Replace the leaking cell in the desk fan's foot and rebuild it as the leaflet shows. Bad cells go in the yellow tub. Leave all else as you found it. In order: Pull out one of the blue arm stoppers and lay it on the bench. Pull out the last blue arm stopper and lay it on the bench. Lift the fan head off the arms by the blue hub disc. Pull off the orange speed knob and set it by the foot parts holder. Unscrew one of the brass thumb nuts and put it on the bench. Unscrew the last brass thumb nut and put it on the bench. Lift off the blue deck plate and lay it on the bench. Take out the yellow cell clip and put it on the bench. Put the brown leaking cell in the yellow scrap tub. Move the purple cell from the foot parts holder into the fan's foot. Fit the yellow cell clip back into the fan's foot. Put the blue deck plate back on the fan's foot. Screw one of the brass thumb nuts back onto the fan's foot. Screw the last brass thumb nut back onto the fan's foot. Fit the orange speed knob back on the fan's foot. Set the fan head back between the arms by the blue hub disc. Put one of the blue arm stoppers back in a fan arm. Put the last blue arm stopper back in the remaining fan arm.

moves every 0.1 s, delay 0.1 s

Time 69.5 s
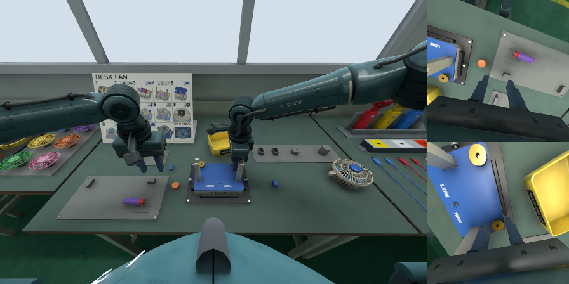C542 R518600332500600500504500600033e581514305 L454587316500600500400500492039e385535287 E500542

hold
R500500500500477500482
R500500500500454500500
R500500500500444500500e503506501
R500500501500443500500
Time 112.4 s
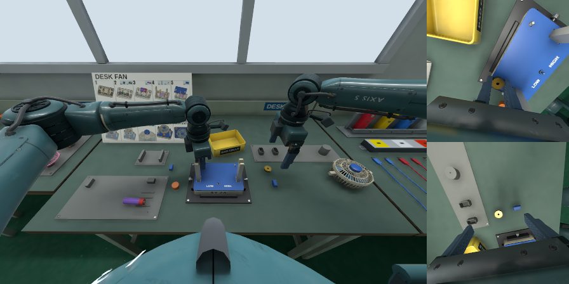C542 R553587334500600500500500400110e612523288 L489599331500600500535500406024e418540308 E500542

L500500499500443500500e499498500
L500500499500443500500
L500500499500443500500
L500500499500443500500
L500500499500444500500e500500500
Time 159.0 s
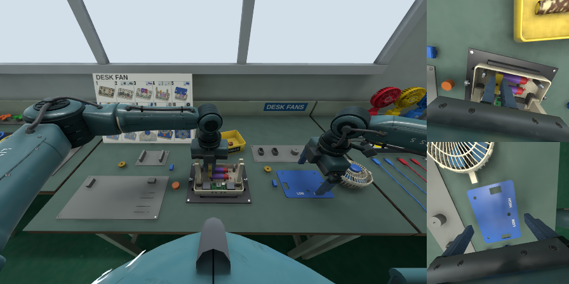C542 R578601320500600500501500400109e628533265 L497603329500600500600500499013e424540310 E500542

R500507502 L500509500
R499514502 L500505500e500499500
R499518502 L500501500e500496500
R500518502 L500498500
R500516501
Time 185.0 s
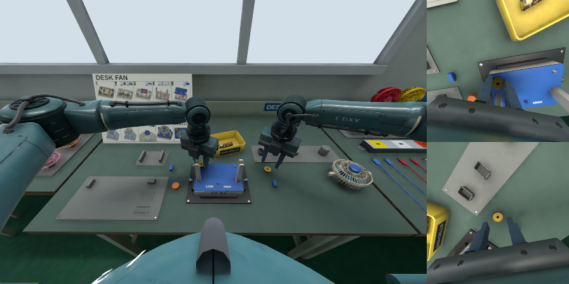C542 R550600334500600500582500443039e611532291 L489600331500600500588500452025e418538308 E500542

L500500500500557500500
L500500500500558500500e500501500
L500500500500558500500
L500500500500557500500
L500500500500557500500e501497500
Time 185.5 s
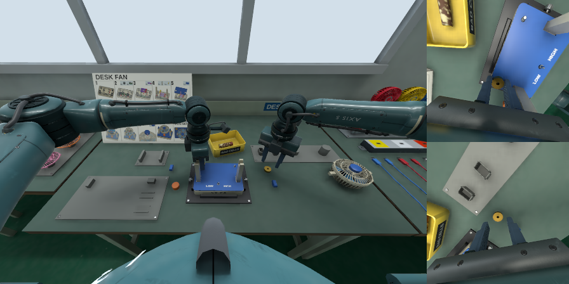C542 R550600334500600500582500443039e611531291 L489600331500600500503500400024e418538308 E500542

L500500500500557500500
L500500500500557500500
L500500500500557500500
L500500500500557500500e500500500
L500500500500557500500
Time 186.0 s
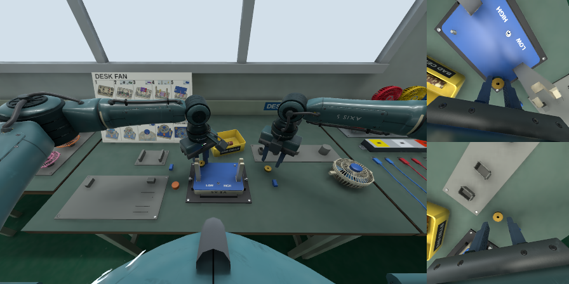C542 R550599334500600500582500443039e611531291 L489599331500600500415500447024e418537308 E500542

L500500500500557500500
L500500500500557500500e500500500
L500500500500558500500
L500500500500558500500
L500500500500556500500e499500500
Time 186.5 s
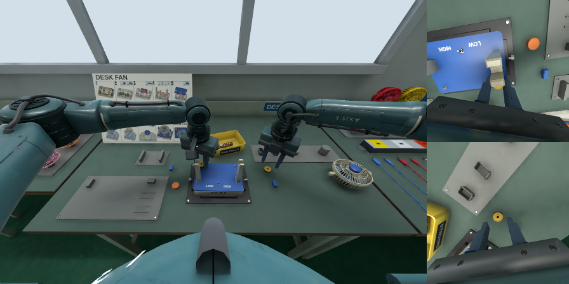C542 R550600334500600500582500443039e611532291 L489600331500600500411500546024e418538308 E500542

L500500500500552500500
L500500500500534500500
L500500500500514500500
hold
hold
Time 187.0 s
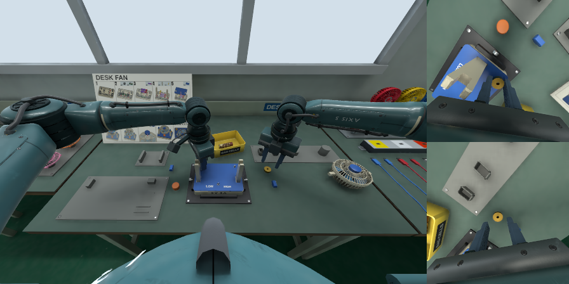C542 R550600334500600500582500443039e611532291 L489600331500600500454500589024e418539308 E500542

L500500500500477500510
Re500501500 L500500500500453500508e500497500
L500500500500443500500
L500500500500443500500
Re500501500 L500500500500443500500e500499500
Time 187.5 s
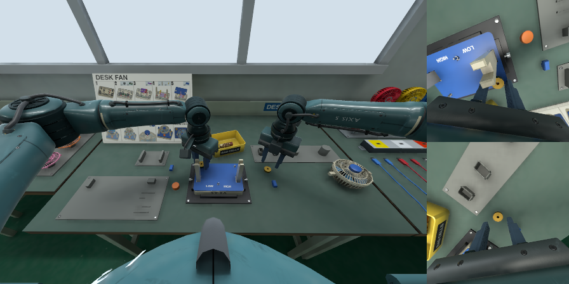C542 R550600334500600500582500443039e611532291 L489600331500600500410500544032e418538308 E500542

L500500500500443500500
L500500500500443500500
L500500499500443500500e501499500
L500500500500443500500
L500500500500443500500
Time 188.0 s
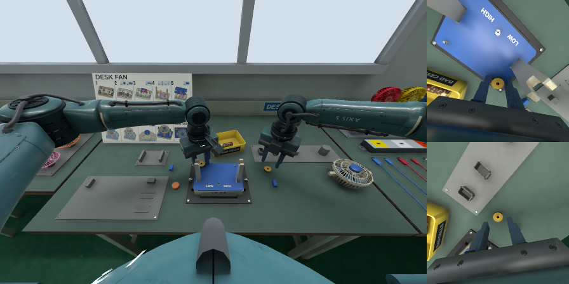C542 R550600334500600500582500443039e611532291 L489600331500600500416500445032e418538308 E500542

L500500500500443500500e500500500
L500500500500443500500
L500500500500443500500e501496500
L500500500500443500500
L500500500500443500500
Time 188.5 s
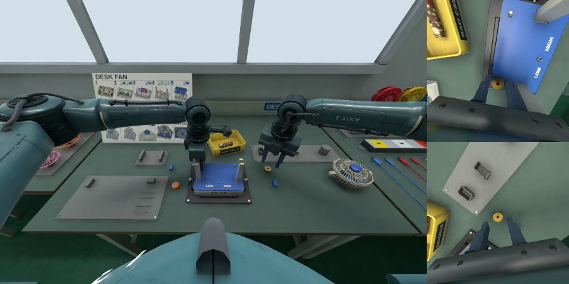C542 R550599334500600500582500443039e611531291 L489599331500600500505500400032e418537308 E500542

L500500500500443500500
L500500500500443500500e500499500
L500500500500443500500
L500500500500443500500
L500500500500443500500e500500500
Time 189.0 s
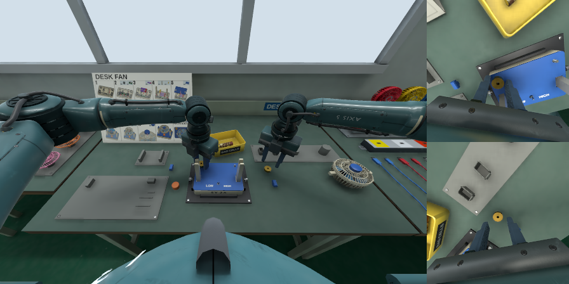C542 R550599334500600500582500443039e611532291 L489600331500600500588500453032e418537308 E500542

L500500500500443499500
L500500500501443499500e500498500
L500500500500443500500
L500499500500443500500e500498500
L500500500500443500500
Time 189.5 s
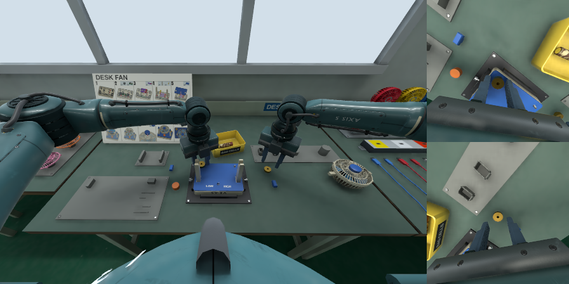C542 R550600334500600500582500443039e611532291 L489600331500600500586500552032e418537308 E500542

L500500500500442500500e501497500
L500500500500442500500
L500500500500447500500
L500500500500466500500
L500501500500487500500
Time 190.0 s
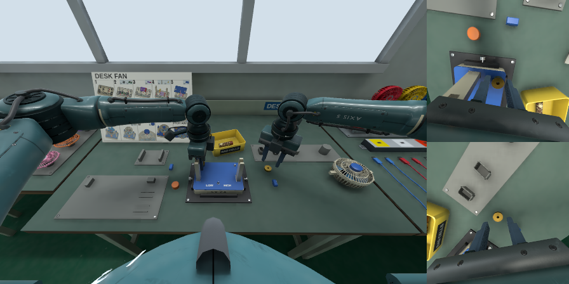C542 R550599334500600500582500443039e611531291 L489599331500600500504500600032e418536308 E500542

hold
hold
L500500500500524500484
L500500500500547500500e500498500
L500500500500556500500
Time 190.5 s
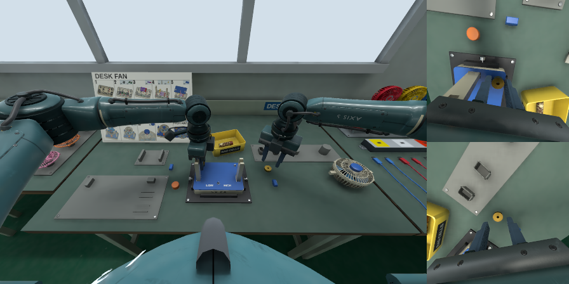C542 R550599334500600500582500443039e611532291 L489599331500600500521500598026e418536308 E500542

L500500500500557500500
L500500500500556500500
L500500500500557500500e500500500
L500500500500557500500
L500500500500557500500
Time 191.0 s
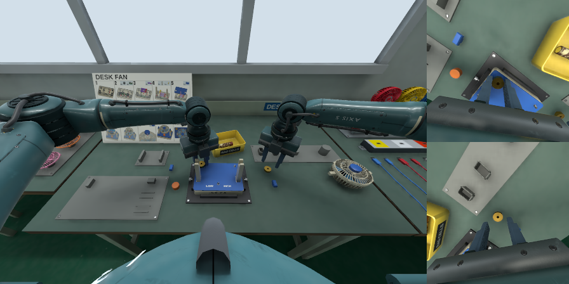C542 R550600334500600500582500443039e611532291 L489600331500600500595500532025e418538308 E500542

L500500500500557500500e501498500
L500500500500557500500
L500500500500558500500
L500500500500557500500
L500500500500557500500e500499500
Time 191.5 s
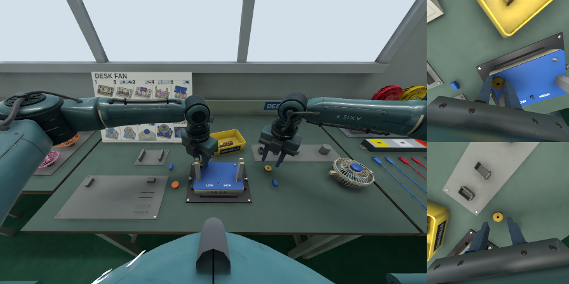C542 R550599334500600500582500443039e611531291 L489599331500600500575500434025e418536308 E500542

L500500500500556501500
L500500500500557501500
L500500500500557500500
L500500500500557500500e500500500
L500500500500557500500
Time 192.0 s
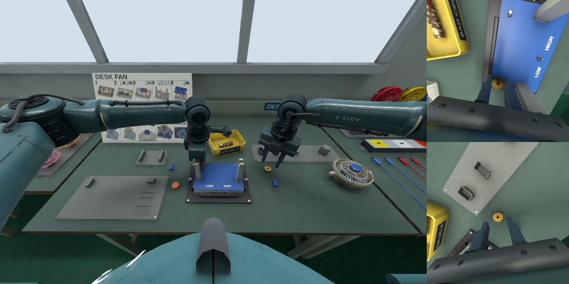C542 R550600334500600500582500443039e611532291 L489600331500600500482500402025e418538308 E500542

L500500500500557500500
L500500500500557500500e501499500
L500500500500557500500
L500500500500557500500
L500500500500557500500
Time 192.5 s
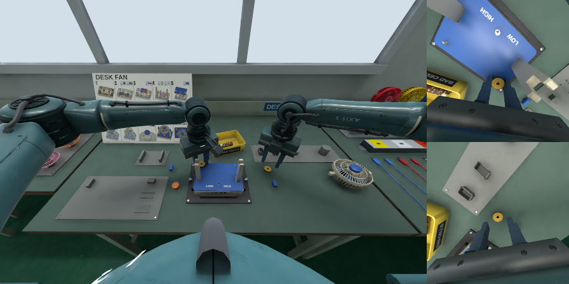C542 R550600334500600500582500443039e611532291 L489600332500600500406500466025e418538308 E500542

Re500501500 L500500500500557500500e500498500
L500500500500558500500
L500500500500557500500
L500500500500557500500
L500500500500553500500e500499500
